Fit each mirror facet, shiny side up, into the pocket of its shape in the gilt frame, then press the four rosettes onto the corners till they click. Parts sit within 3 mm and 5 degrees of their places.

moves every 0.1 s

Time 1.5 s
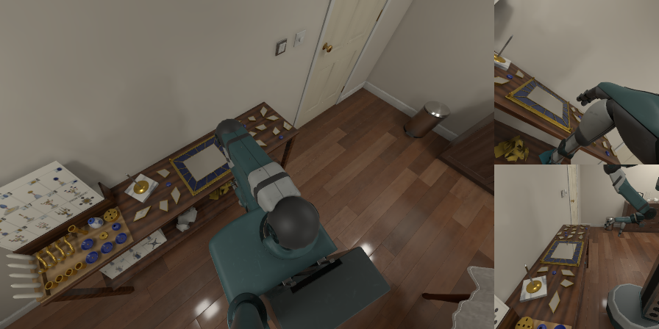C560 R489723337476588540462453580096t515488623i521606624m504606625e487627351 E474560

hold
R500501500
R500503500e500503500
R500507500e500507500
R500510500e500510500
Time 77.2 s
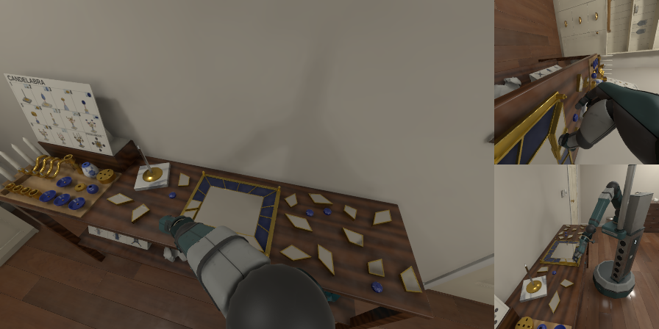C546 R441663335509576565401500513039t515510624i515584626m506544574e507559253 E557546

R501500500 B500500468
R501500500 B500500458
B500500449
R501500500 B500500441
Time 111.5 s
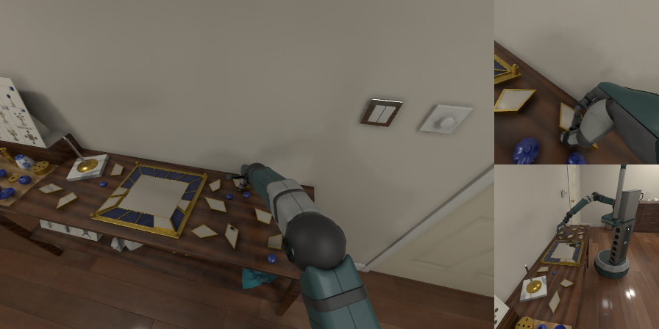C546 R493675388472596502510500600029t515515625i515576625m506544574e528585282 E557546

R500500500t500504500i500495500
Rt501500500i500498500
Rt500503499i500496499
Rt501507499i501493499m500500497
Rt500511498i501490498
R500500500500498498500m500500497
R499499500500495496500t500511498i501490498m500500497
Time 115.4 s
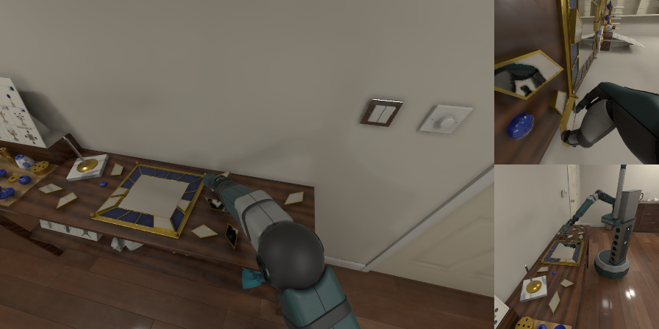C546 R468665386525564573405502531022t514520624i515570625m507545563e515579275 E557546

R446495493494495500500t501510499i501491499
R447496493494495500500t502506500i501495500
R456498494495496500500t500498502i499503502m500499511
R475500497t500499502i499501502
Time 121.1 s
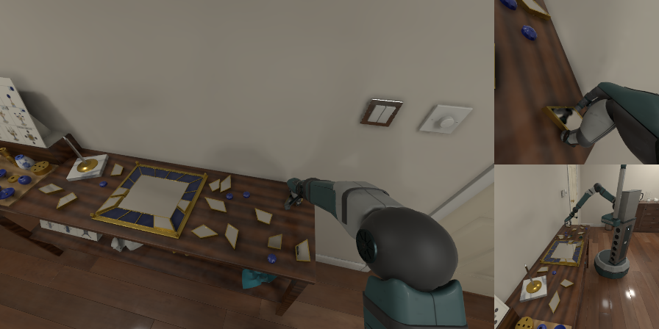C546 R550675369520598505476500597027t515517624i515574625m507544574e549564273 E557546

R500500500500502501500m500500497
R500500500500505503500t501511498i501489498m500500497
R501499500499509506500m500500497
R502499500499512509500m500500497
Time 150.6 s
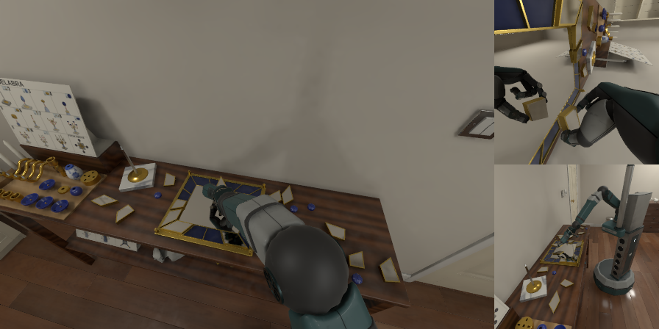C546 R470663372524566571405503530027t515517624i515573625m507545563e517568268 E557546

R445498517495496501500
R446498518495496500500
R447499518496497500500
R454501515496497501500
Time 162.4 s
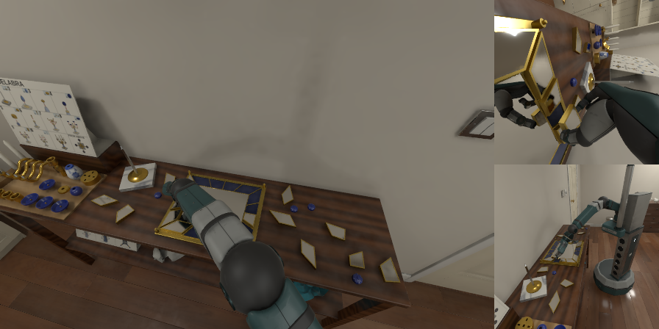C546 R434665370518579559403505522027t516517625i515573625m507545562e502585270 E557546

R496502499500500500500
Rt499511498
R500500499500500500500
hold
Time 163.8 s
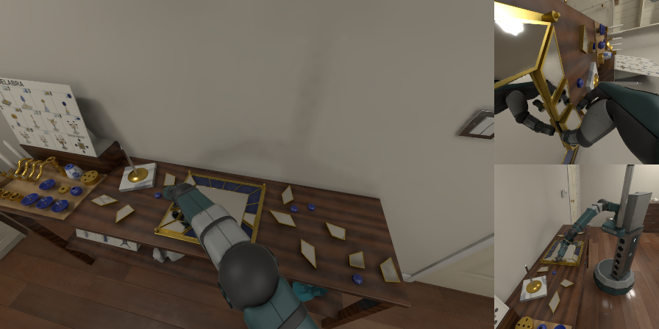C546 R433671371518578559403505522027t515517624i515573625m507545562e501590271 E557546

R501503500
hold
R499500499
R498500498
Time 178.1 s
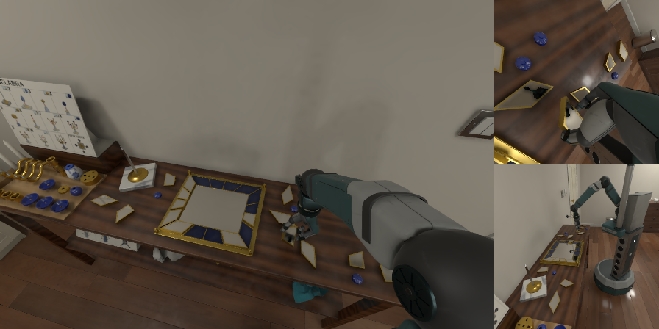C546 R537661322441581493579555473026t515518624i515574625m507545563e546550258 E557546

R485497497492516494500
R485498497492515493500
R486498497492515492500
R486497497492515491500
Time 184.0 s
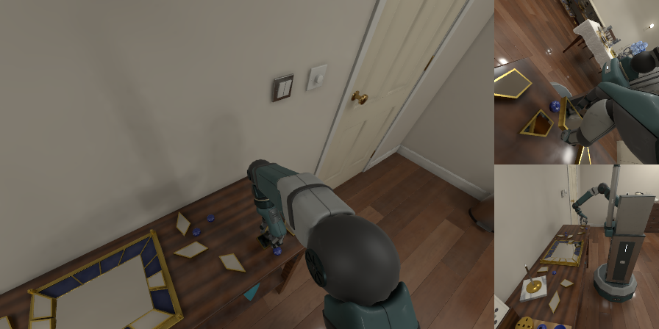C546 R517660318479598493553505416027t515518625i515574625m507545563e533563270 E557546

B441500500
B437500500
B433500500
B430500499
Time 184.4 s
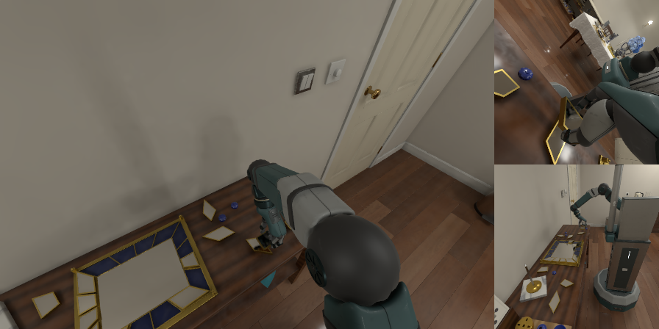C546 R517660318479598493553505416027t515518625i515574625m507545563e534563271 E557546

B428500499
B428500500
B428500500
B430500500
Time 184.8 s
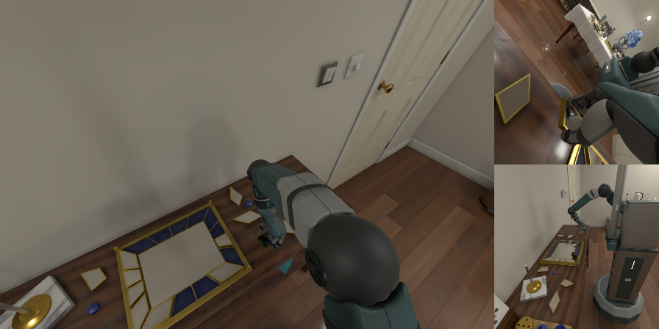C546 R518660318480598493553505416027t515518625i515574625m507545563e531563269 E557546

B431500499
B433500499
B436500500
B440500500
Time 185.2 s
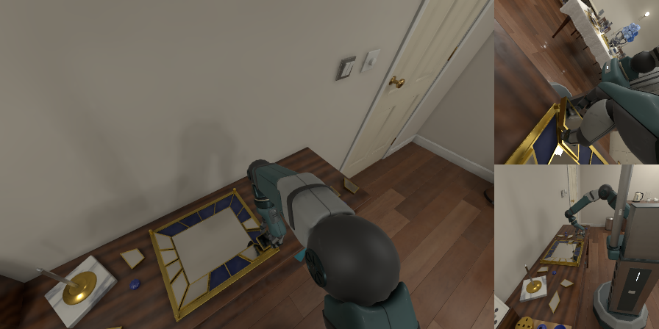C546 R518660318480598493553505416027t515518625i515574625m507545563e531563269 E557546

B446500500
B451500500
B457500500
B464500499
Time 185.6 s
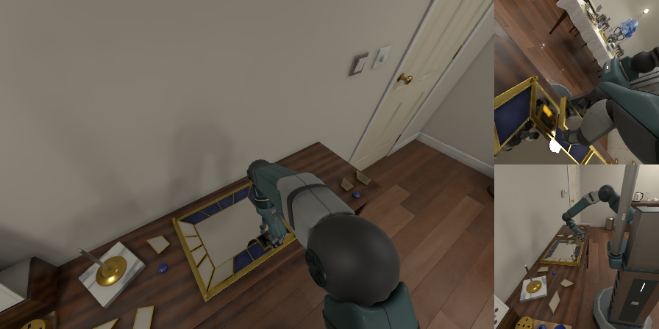C546 R518660318480598493553505416027t515518625i515574625m507545563e533563270 E557546

B471500500
B478500500
B486500500
B494500500
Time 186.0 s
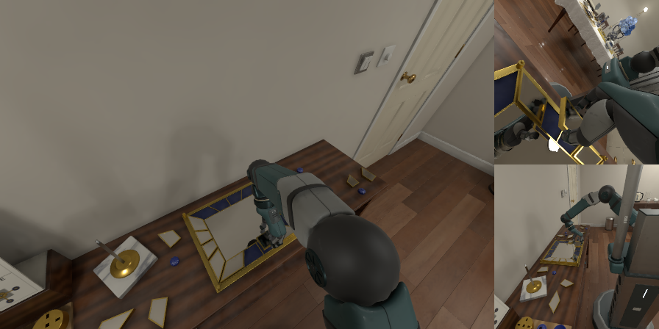C546 R518660318480598493553505416027t515518625i515574625m507545563e531563269 E557546

hold
hold
hold
R501504501
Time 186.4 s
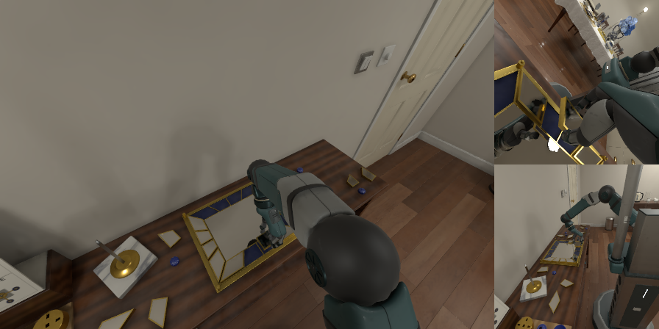C546 R518660318479598493553505416027t515518625i515574625m507545563e531563269 E557546

R502509502
R503510503
R503509503500500501500
R502506502
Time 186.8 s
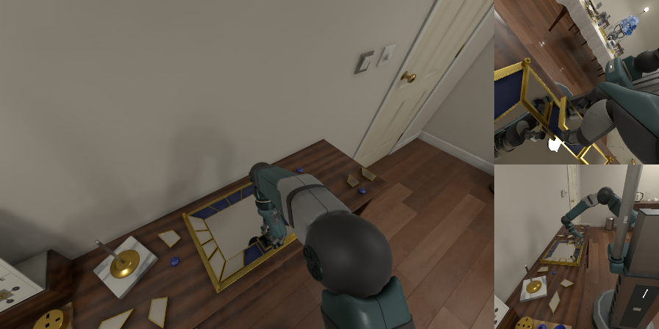C546 R518664319479597493553506416027t515518625i515574625m507545563e531565271 E557546

hold
hold
R500499499
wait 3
R500504500
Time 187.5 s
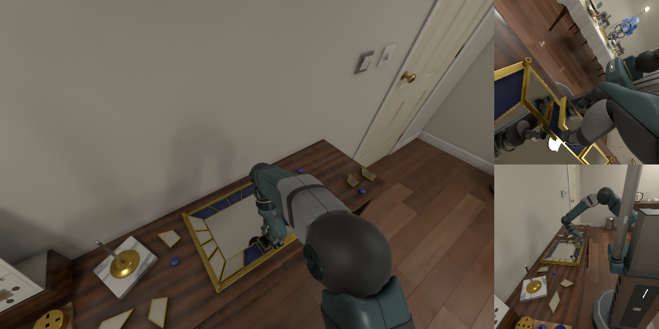C546 R519665319479597493553506416027t515518625i515574625m507545563e531565271 E557546

R500508501
R500510501
R500510500
R499508499500499500500
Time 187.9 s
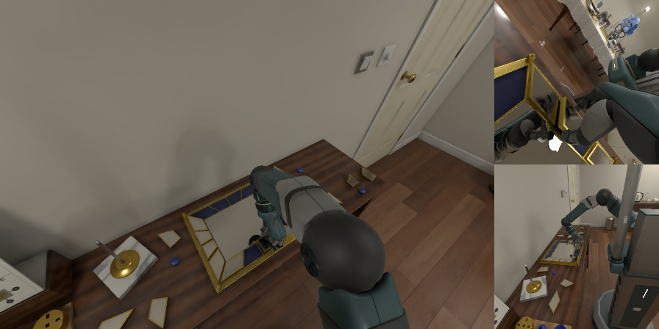C546 R519669320479597493553506416027t515518625i515574625m507545563e531567273 E557546

R498505499
R498504500
R499503500
R501502500
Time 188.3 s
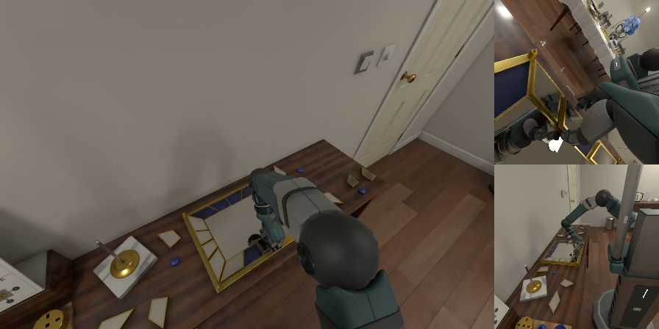C546 R518671319479597493554506416027t515518625i515574625m507545563e530569273 E557546

R502500500
R503500500
R504500500501501500500
hold
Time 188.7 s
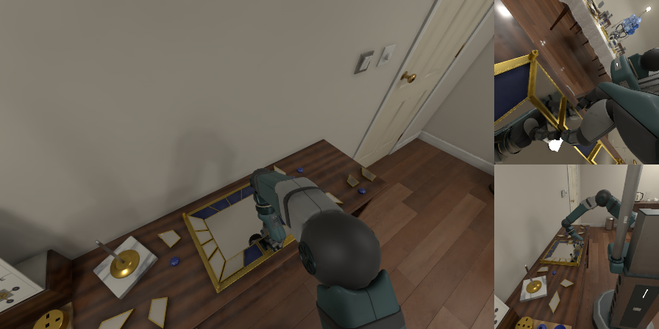C546 R519671319478597493554506416027t515518625i515574625m507545563e531568273 E557546

R502499499
R501500500
R499500500t501509499i501492499
Rt500503500i500498500
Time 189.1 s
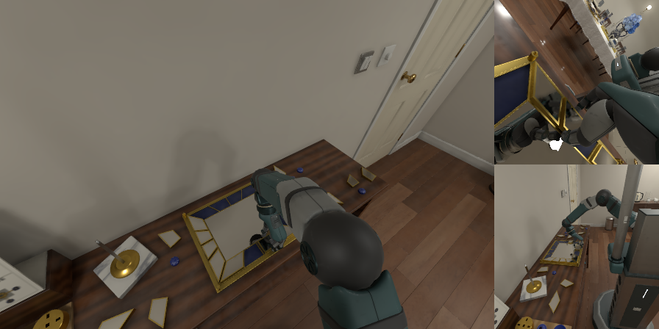C546 R519671320478597494553506415027t514517625i515573625m507545563e531568273 E557546

Rt500499500i500501500
Rt500497500i500503500
Rt500495500i500505500
Rt500493500i500508500m500499505
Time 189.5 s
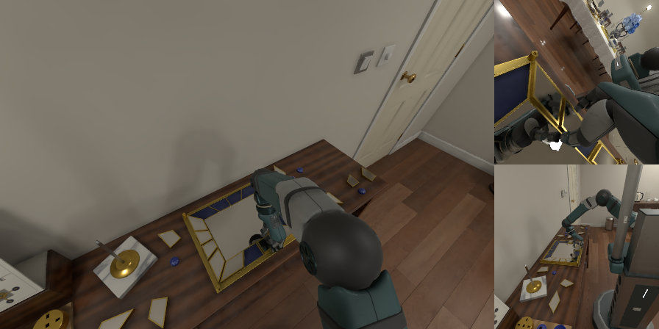C546 R519671320478597494553506415030t514515625i515576626m507545563e531568273 E557546

Rt500497500i500506500m500500506
Rt501499500m500500506
Rm499500506
Ri500499500
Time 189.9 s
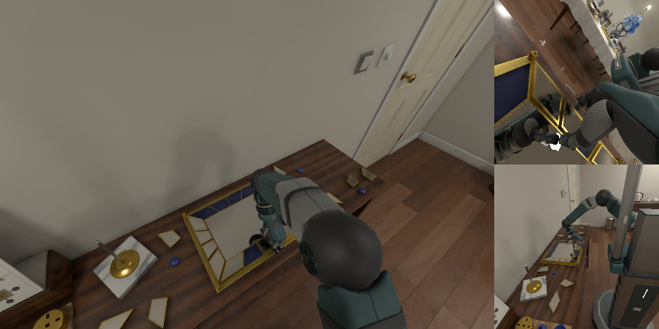C546 R519671320478597494553506415037t515511625i515582626m507545570e531568273 E557546

Rt500501500m500499504
hold
hold
R500495500
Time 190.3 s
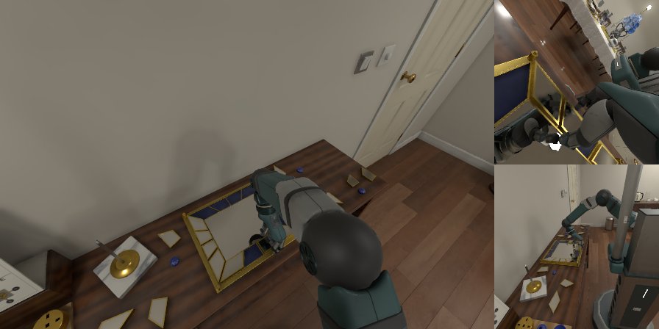C546 R519671320478597494553506415036t515512625i515581626m506544574e531568273 E557546

R501489500t500498500i500503500
R505483499500499502500
R511481499501497504500
R520486498503495508500
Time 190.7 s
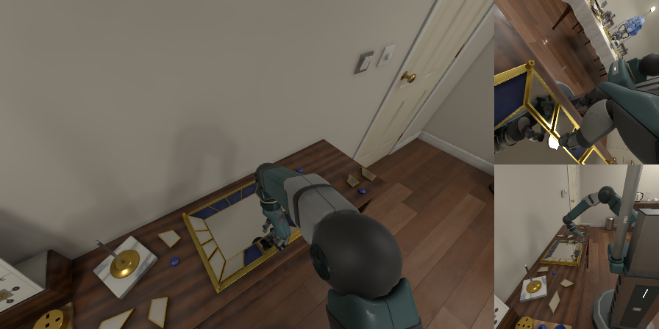C546 R521665319475597494554509417038t515510625i515584626m507544574e533564271 E557546

R529493498505492511500
R535498498507491513500
R538501497509490513500
R538502497510489512500
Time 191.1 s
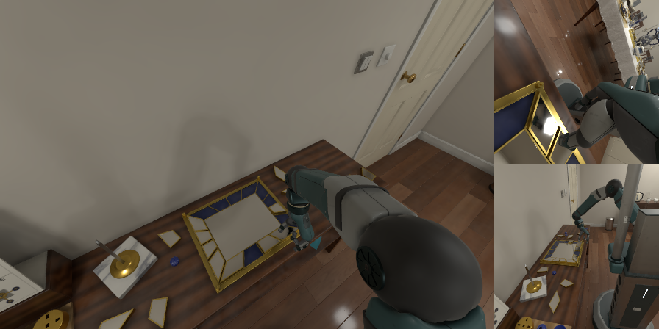C546 R535663319459591499562527426039t515510625i515584626m507544574e543556265 E557546

R537501497510488511500
R536501498510488509500
R534501499510487508500
R528502502510486506500
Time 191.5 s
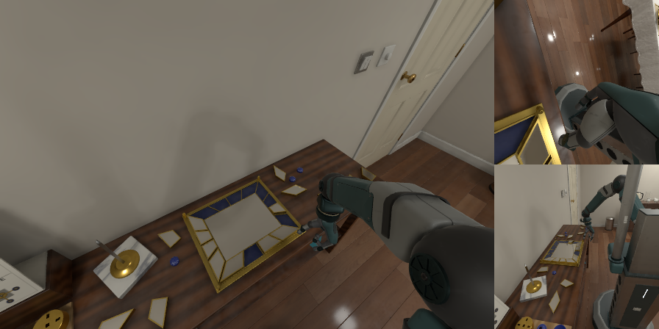C546 R552664318445584503568547444039t515510625i515584626m507544574e553551259 E557546

R521501505510485505500
R513501509510484504500
R507501511509484503500
R505501512508484502500
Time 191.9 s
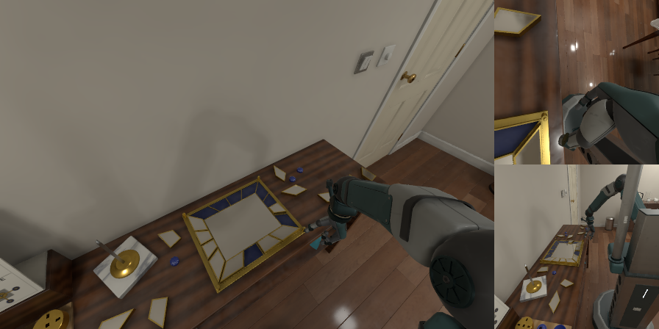C546 R559664321439580501575558469039t515510625i515584626m507544574e556550257 E557546

R506501513508483501500
R506500512509483501500
R506500511508483500500
R506500512508483500500
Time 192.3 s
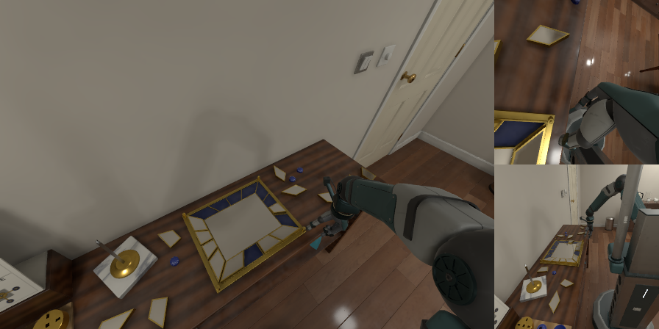C546 R561664326439579494579561496039t515510625i515584626m507544574e558551258 E557546

R506501512508483499500
R506501511508483499500
R506500511507483498500
R505499512507483498500
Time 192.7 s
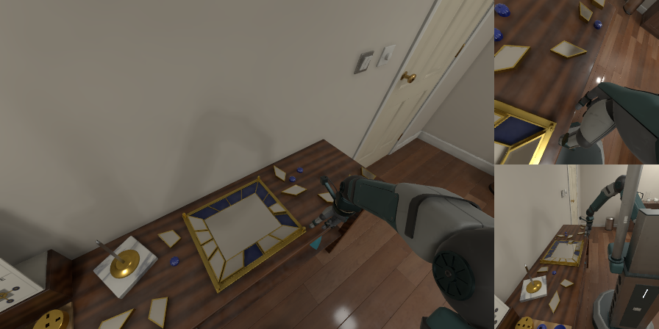C546 R564665332443581487577558527039t515510625i515584626m507544574e559551259 E557546

R505499512507483497500
R505500511507483497500
R505500511507483496500
R505500511507483496500
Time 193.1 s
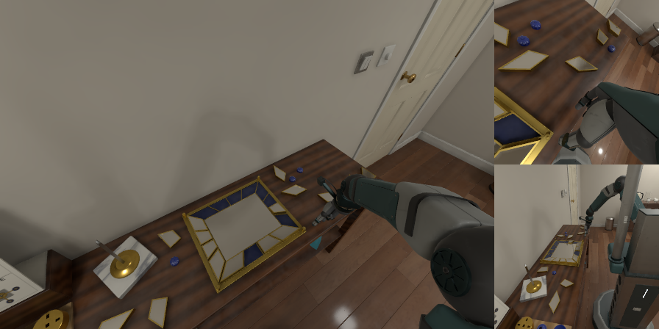C546 R566665336451585482571551549039t515510625i515584626m507544574e559552259 E557546

R505500510507483495500
R504500510507483495500
R504500511506483495500
R504500511506484494500
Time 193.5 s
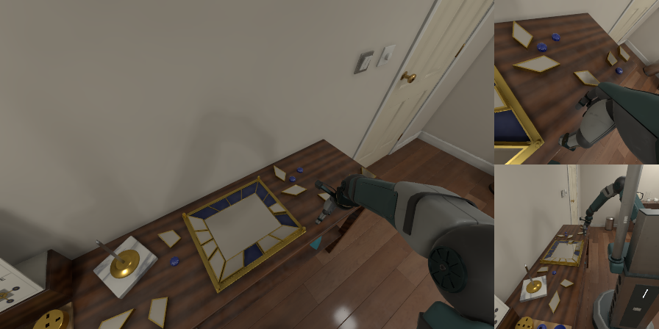C546 R569665341464591479557540572039t515510625i515584626m507544574e560553260 E557546

R504499510506484494500
R504499509506484493500
R503500510506483493500
R502500511506484492500
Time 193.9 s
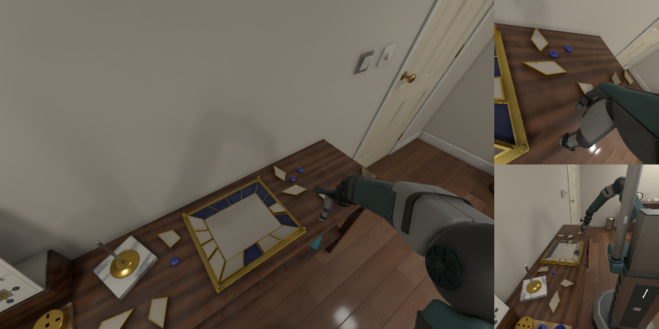C546 R571665346479596480540527587039t515510625i515584626m507544574e560553261 E557546

R500500511506484492500
R496500513505484492500
R491500515505484492500
R488500516505483492500
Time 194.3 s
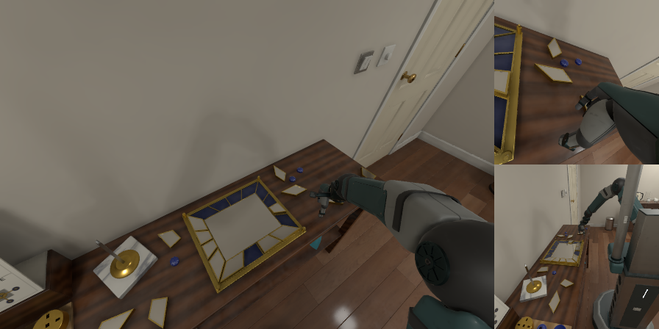C546 R569665352495599484520517597039t515510625i515584626m507544574e558555262 E557546

R487500516505483492500
R486500517505484492500
R485501517505484492500
R485501517505484492500
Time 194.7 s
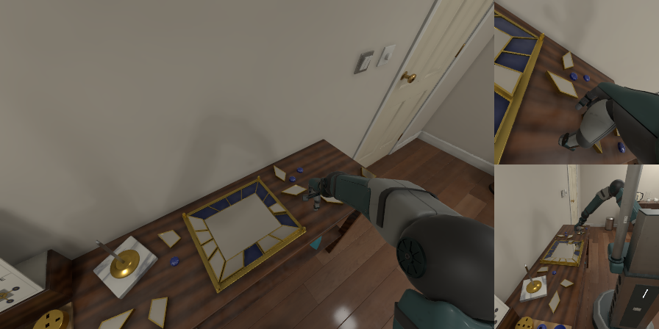C546 R564665360510599492497509600039t515510625i515584626m507544574e556557265 E557546

R485500517506484491500
R486500517506485491500
R485501517506485491500
R485501517506485491500
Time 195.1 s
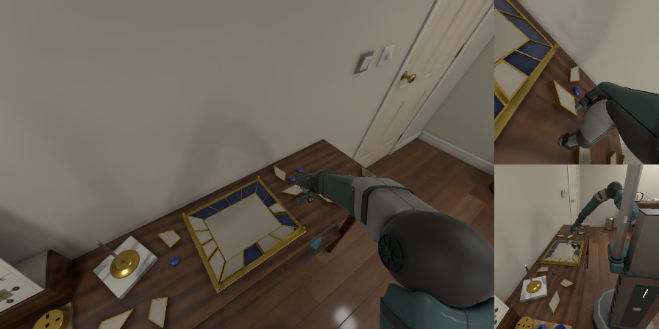C546 R559666368524597504474502597039t515510625i515584626m507544574e553559268 E557546

R486501517506485490500
R485501517506485490500
R486501516506486490500
R488503513505488491500
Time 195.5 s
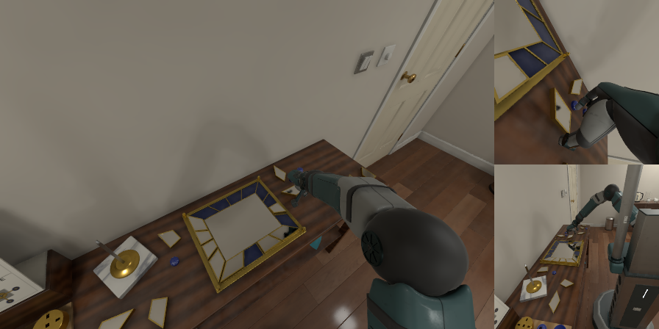C546 R554666375536591519454500589039t515510625i515584626m507544574e550563271 E557546

R490506510504491493500
R494506506503495496500
R497505503
R499503501501499499500
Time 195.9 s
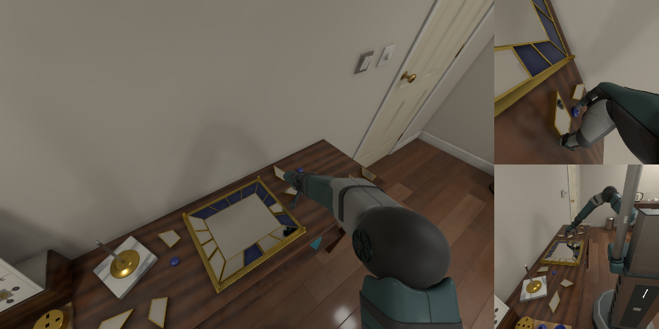C546 R552668378539589524448500586039t515510625i515584626m507544574e549565273 E557546

hold
R500500500500500500500
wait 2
R500503499
R500507500
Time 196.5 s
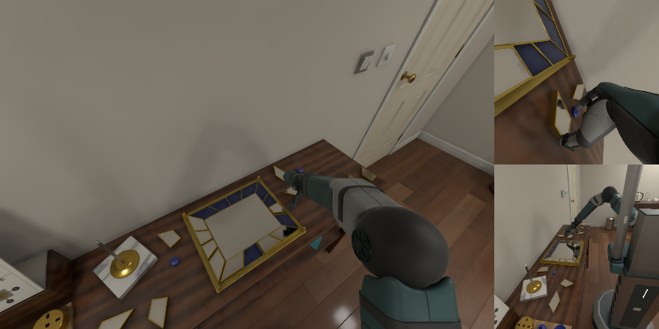C546 R552669378540589524448500585039t515510625i515584626m507544574e549566274 E557546

R500511500499501501500
R500513500t500504500i500496500
R500511500
R500507500
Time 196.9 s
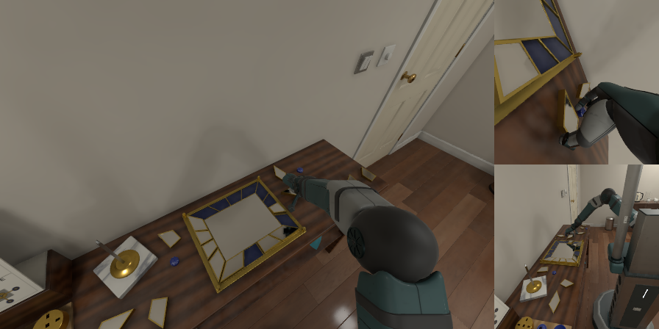C546 R552674378539589523449500586035t515512625i515581626m507544574e549568276 E557546

Rt500503500i500495500
Rt500503500i500495500
R500500499t500503500i500494500
Rt500504500i500493500
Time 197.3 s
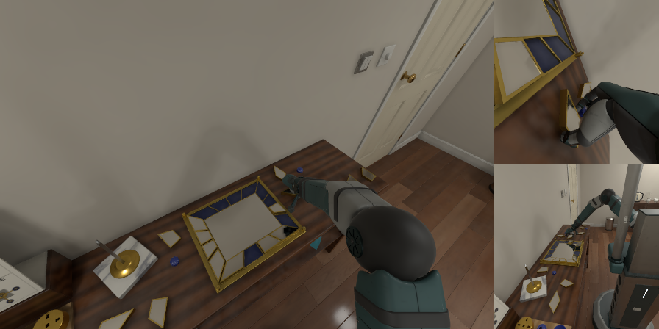C546 R552675378539589523449500586029t515516625i515576626m507544574e549569276 E557546

R500500500t500504500i500494500
Rt500501499i500497499
Rt501505499i501494499
Rt501509498i501491498m500500497
R500499500499502502500t501512498i501489498
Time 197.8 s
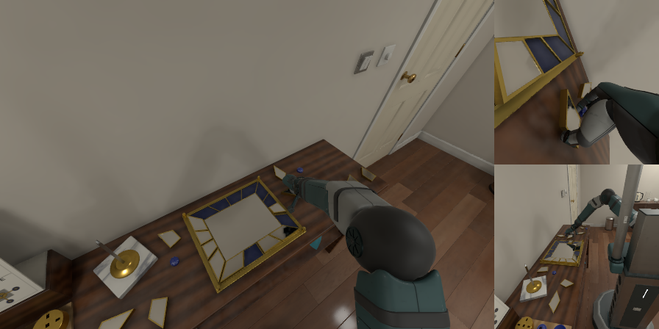C546 R552675378539589523449500586027t515517624i515573625m507544572e549569276 E557546

R501499500498504504500m500500497
R501499501497507506500i501489498m500500497
R502499502496511509500m500500497
R502499502495513511500m500500497
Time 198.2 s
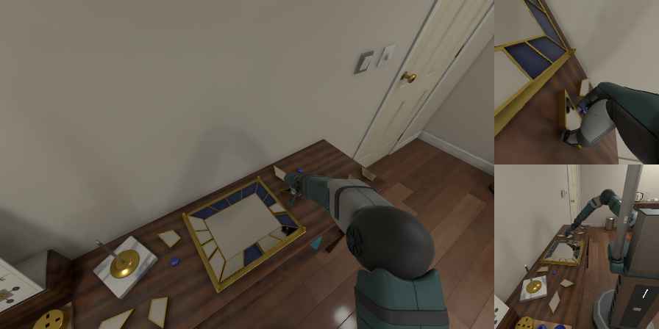C546 R552675378533593515458500591026t515517624i515573625m507544569e549569276 E557546

R502499501496514511500
R502499501496514511500m500500497
R502499501497515511500
R502500501498515511500
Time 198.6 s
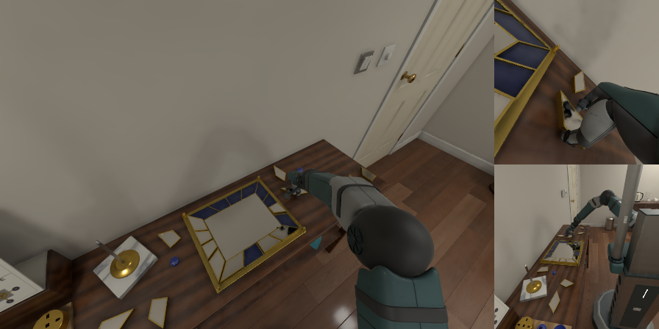C546 R552675378516599503481500598026t515517624i515573625m507544566e550571277 E557546

R502500501499515511500t500511499m500500497
R502500500499515511500
R503500500499516511500
R503500500500516511500
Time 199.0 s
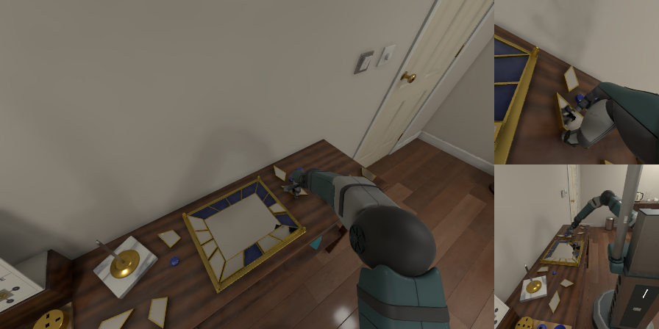C546 R552675379502600500501500600026t514517624i515573625m507544563e551571278 E557546

R503500500501515511500
R502500499502515511500
R502500499502515511500
R503497499502514510500
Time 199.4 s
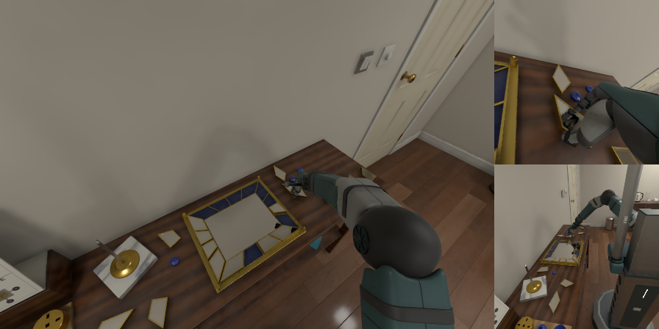C546 R553675378484599504527500596026t514517624i515573625m507544563e552570277 E557546

R502494498502512509500
R498486498502508506500
R493480497502503503500
R481481495500497500500
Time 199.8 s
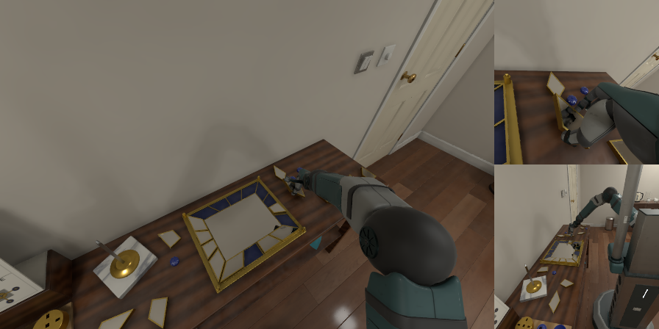C546 R551669378477597509536500593026t514517624i515573625m507544563e552567274 E557546

R469485491499492498500
R458491488499488497500
R450495486499486496500
R447497485498485496500
